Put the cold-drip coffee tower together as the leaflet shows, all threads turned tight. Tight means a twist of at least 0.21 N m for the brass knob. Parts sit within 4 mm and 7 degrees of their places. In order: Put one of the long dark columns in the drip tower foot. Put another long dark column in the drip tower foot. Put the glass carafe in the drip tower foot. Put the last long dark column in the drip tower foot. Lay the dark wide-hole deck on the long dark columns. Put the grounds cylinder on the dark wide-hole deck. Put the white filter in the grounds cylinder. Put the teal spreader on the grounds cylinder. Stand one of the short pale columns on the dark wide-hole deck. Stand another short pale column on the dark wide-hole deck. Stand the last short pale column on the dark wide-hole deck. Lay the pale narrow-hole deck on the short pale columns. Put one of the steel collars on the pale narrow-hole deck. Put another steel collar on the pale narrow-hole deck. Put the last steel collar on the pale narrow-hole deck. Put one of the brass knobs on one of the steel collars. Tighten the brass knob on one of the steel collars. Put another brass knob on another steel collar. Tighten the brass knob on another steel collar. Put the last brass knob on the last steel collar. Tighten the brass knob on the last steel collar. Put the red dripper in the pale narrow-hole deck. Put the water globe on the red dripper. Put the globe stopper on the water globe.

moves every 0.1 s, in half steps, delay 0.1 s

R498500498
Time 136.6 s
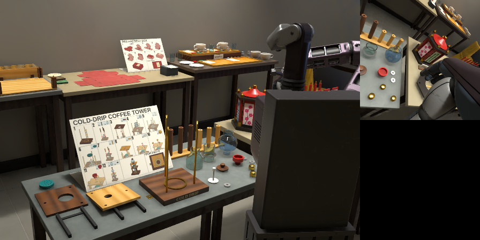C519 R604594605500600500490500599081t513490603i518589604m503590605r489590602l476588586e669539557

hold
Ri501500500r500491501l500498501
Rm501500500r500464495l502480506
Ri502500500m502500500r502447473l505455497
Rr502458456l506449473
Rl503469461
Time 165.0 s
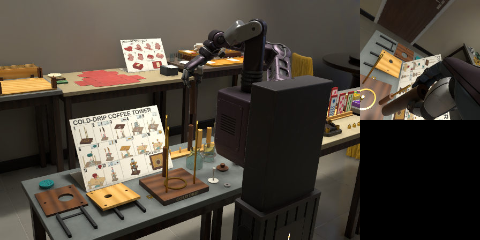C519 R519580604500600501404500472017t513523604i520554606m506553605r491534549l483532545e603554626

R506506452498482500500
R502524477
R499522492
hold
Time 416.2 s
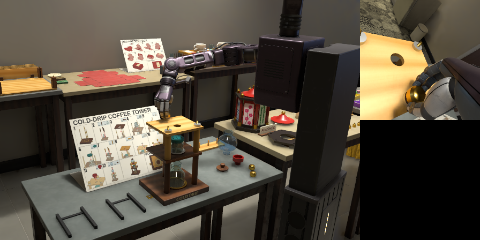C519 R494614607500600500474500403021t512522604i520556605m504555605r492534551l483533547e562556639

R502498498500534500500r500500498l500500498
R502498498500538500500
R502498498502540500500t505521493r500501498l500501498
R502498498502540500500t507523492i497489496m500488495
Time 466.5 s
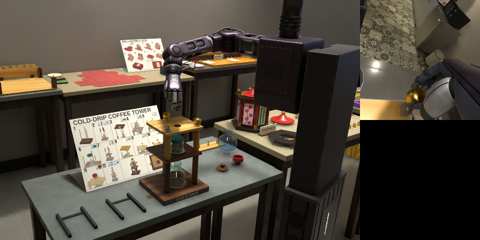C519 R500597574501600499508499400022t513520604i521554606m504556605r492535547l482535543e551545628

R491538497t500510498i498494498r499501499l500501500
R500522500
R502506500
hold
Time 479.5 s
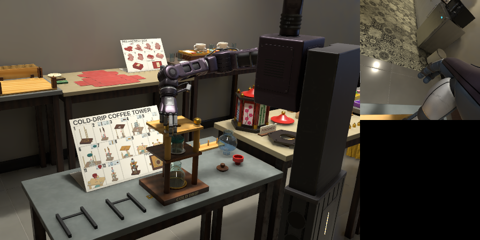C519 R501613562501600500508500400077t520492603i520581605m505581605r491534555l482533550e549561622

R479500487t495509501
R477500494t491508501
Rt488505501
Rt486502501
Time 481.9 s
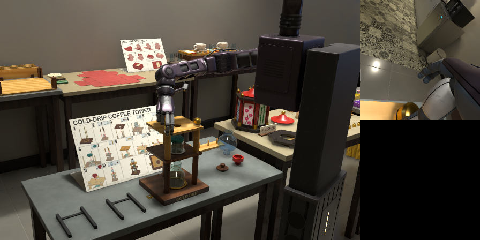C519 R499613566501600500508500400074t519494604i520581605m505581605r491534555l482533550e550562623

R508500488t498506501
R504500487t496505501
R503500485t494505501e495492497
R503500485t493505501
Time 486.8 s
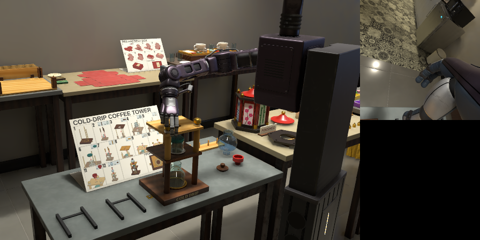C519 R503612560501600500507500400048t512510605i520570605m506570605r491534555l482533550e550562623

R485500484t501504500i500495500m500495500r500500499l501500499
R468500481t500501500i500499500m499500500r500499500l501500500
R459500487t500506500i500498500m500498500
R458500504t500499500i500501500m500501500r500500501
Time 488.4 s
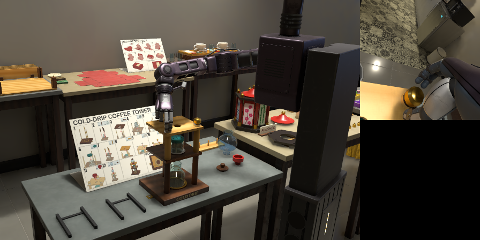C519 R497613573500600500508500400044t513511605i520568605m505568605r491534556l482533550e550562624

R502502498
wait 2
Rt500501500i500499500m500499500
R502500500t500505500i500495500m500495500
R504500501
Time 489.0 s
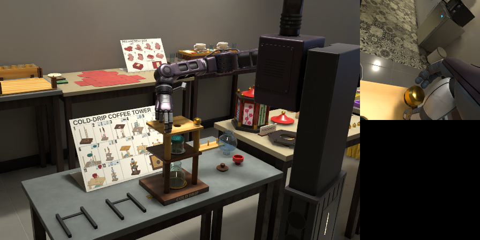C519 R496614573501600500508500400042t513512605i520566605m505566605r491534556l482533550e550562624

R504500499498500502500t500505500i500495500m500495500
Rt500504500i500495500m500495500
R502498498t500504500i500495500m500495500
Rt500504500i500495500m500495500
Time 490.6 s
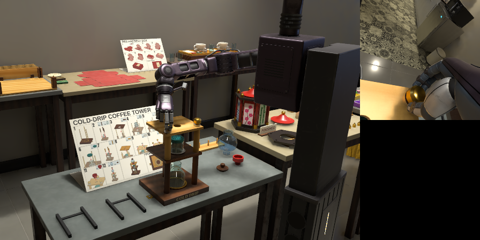C519 R497614573500600499508499400021t512522604i520556605m505555605r492534550l482533545e551563625

R503500495t504521493r500500498l500500498
Rm500490496r500501498l500501498
Rt504523492
Rt504526490i498487495m500489495r500501499
Rt505529489i497486495m500488495r500501499l500501499
R504500497502508500500t505530488i497485495m500487495
R504498497500522500500
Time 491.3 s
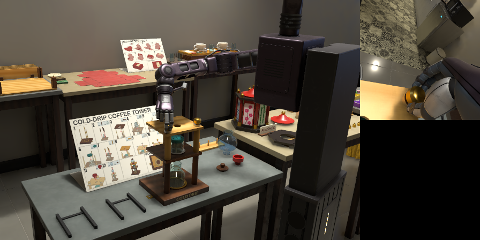C519 R497614573500600499508500400021t512521604i520555605m505555605r492535548l482534543e551563625

R502500498500534500500r500501499
R502500498500540500500
R502500498500540500500t508530488i498486495m499486494e517488527
R502500498500540500500
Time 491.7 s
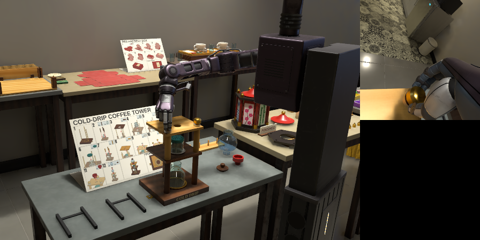C519 R497614573500600500484500401021t509521604i520554605m506555605r492536547l482535542e555562630

R502500498500540500500
R502500498500540500500t510530488
R502500498502540500500
R500500498502540500500
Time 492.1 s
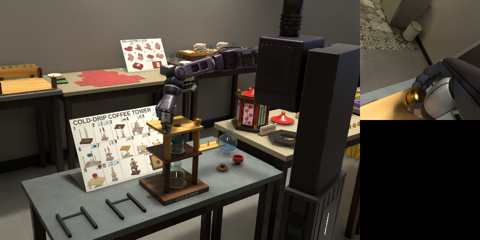C519 R497614573500600500461500408020t512522604i520553605m506556605r492536547l482535542e557560634

R498500498500540500500
R498500500500540500500
R500500500500540500500e503480508
R500500500500540500500m498484493
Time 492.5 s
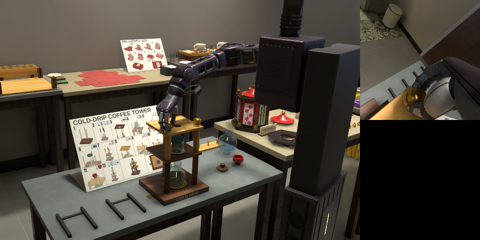C519 R497614573500600500435500424020t512522604i520553605m506556605r492536547l482535542e558556636

R498500500500540500500
R498500500500542500500
R498500500500536500500
R498500502500526500500
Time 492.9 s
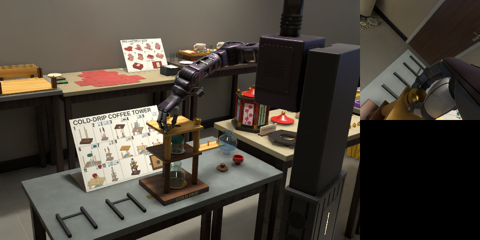C519 R497614573499600500419500441020t511522604i520553605m505557606r492536547l482535542e559556637

R496500503502518500500t510529488m499483492
R496500503502516500500
R498500502502516500500
R499500504500516500500
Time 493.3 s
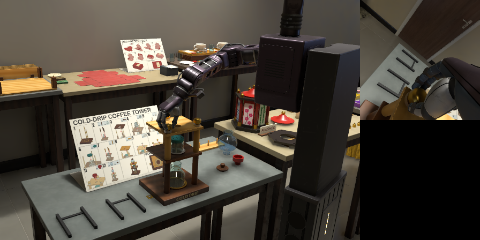C519 R497614572499600500411499454020t510522604i520552605m506557605r492536547l482535542e559558636

R497500505500516498500t512529488
R500500500500496500500
hold
hold
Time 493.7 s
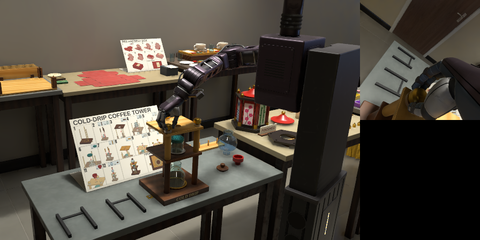C519 R497614572499600500410499456019t512522604i520552605m506557605r492536547l482535542e559559636

hold
hold
Rt506517495i498494498m499490496
R500500500500504500500t500502500i500499500m500499500
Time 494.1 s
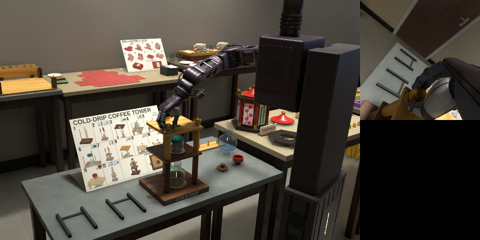C519 R497614572499600500411499455020t512522604i520552605m505557605r492536547l482535542e559559636

Rt500498500i500502500m500502500
Rt500496500i500504500m500504500
Rt501492500i500510500m500508500r500500501l500500501
Rt501485500i501518500m500515500r500499503l500498504
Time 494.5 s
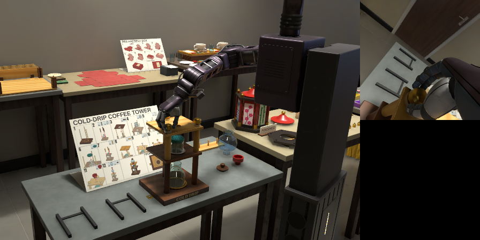C519 R497614573499600500410499456030t512517604i520558605m506562606r492536547l482535543e559559636

Rt501489500i500516500m500510500l500499503
Rt500494500i499508500m500504500r500499505l501499505
Rt500499500i499501500
R500496498t500497500i500502500m500503500l500499503
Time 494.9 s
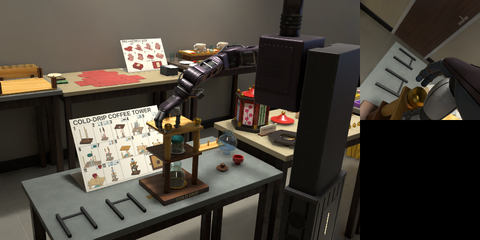C519 R497614573499600500410499457052t513507605i520572605m506572606r492534552l482533547e559559636

R502476502502502500500t500489500i500511500m500512500r500500502
R506452509502504500500l500500501
R521442535500512500500r500500502
R540446566500524500500e552462554
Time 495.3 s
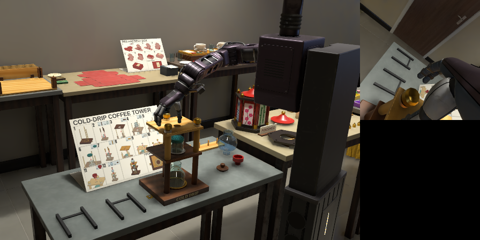C519 R499606576499600501408499460073t512496605i520582605m506583606r492534554l482533549e561554639

R557466593500534500500l500500501e577476565
R568486608500538500500r500499501e593486566
R575506610500540498500
R578516608500540498500
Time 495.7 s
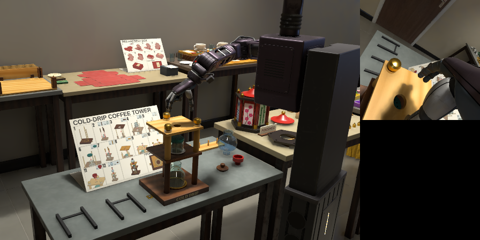C519 R510602594499600500402499481074t512496605i520583605m506583606r492534556l482533550e573551649

R581526601500540498500
R584534597500540498500
R588540594502540498500e618516521
R589544588502540500500e618516511
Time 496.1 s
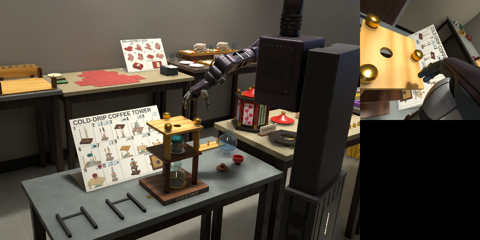C519 R527607615499600500400499509074t512496605i520583605m506583606r492533556l482533550e597555658

R592550583502540500500e618514503
R591554579500538498500
R593560575500536498500
R594564570500536498500
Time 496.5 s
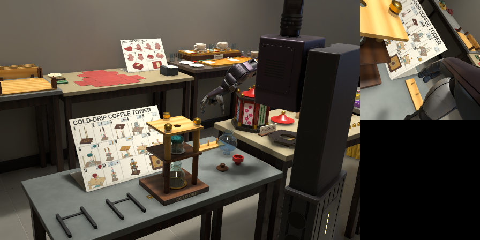C519 R545618632500600500407500536074t512496605i520583605m506583606r492533556l482533550e621557659

R593572565502534500500
R590578559502534500500
R587586551500532500500
R582592546500528500500
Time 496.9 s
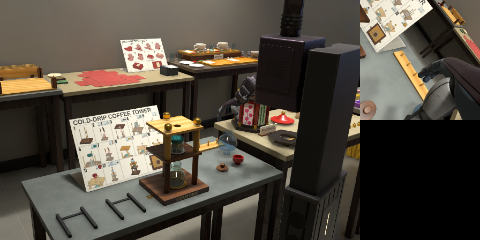C519 R567635647500600500420500560074t512496605i520583605m506583606r492533556l482533550e642560653

R570604538500524498500e514522487
R559612532502520498500e493534493
R536610520502514500500
R520604509
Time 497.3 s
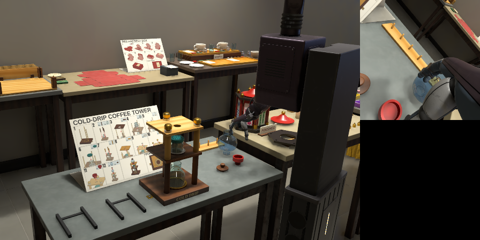C519 R579657654500600500429500570074t512496605i520583605m506583606r492533556l482533550e643567651

R506580501500502500500
R502556500
R500530498
hold
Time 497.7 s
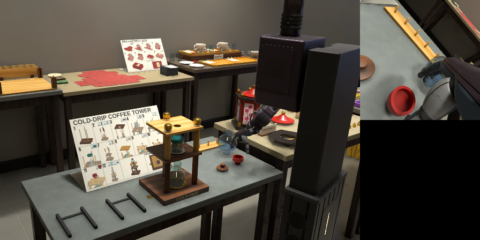C519 R580670654500600500429500571074t512496605i520583605m506583606r492533556l482533550e639575649

hold
R498498498
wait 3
R496498501
hold
R496500501
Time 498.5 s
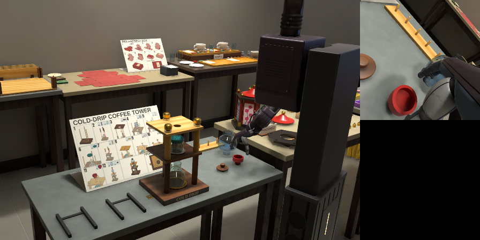C519 R580670654500600500430500571074t512496605i520583605m506583606r492533556l482533550e638575649

R498500498
hold
hold
R498522498t500505500i500495500m500496500
R498544498
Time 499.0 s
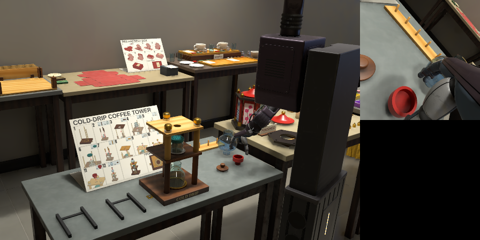C519 R579670654500600500430500571074t512496605i520582605m506583606r492533556l482533550e638576649

R498550498t500504500i500495500m500496500
R498540498t500504500i500495500m500496500e480528491
R498524498t500504500i500495500m500496500e485514497
Rt500504500i500495500m500496500
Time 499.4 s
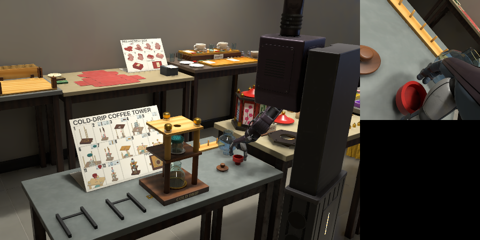C519 R579680654500600500430500571062t513502605i520575605m506577606r492533556l482533550e634582647

Rt500504500i500495500m500495500
Rt500504500i500495500m500495500
Rt500504500i500495500m500495500
Rt500504500i500495500m500495500
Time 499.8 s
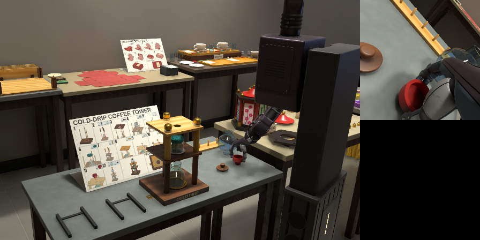C519 R579680654500600500429500571052t513506605i520570605m506572606r492533556l482533550e634582647

Rt500504500i500498500m500495500
Rt500499500i500501500m500494500
Rt500502500i500498500m500499499
Rt500509500i500495500m500497499r500501498l500500499
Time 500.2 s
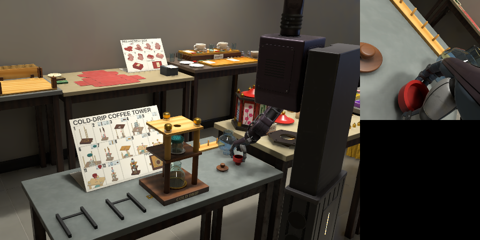C519 R579680654500600500430500571048t513506605i520568605m505567606r492533556l482533550e634582647

Rt501516498i499493499m500495498r500500497l501500498
Rt501517498i499493499m500493498
Ri499491499m500492498r500500498l501500498
R500484498r500500498l500500498
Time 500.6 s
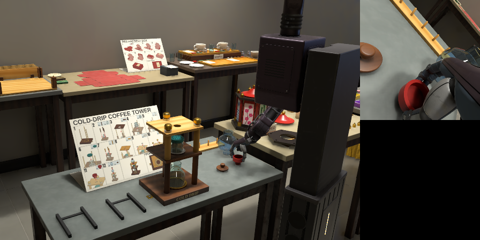C519 R579680654500600500430500571045t512509604i520567605m506567605r492534553l483533548e634582647

R500454498r500500498
R495418497r500500498l500500498
R488388490500496500500
R476372478500488500500r500500498l500501498
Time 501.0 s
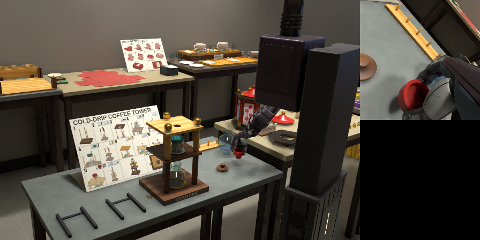C519 R578665654500600500429500570045t512509604i520566605m506567605r492534551l482533546e639572650

R461372466500478500500e523434514
R447378455500472500500r499500498l500501498e509444515
R437384444500466500500
R430392439498462500500
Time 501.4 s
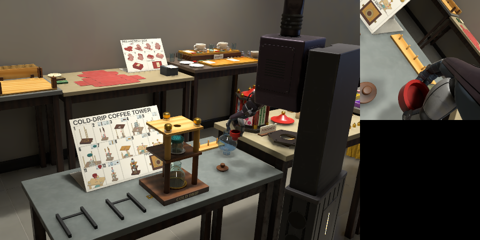C519 R570643647500600501419500559045t512509604i520566605m506567605r492534549l482534544e642563652

R425396436498460500500r500501499l500501499
R423404433500458500500
R418408429500456500500
R414412426500454500500e411470524
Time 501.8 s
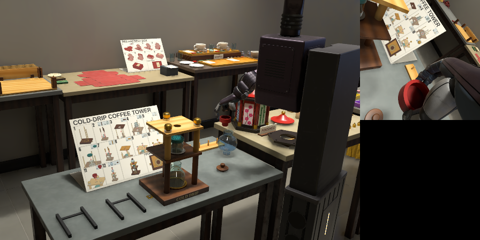C519 R553621632500600501405500530045t512509604i520566605m506567605r492534548l482535543e632557657

R411416425500452500500r500501499
R411422423500452500500
R409428421498452500500
R406434417498450500500
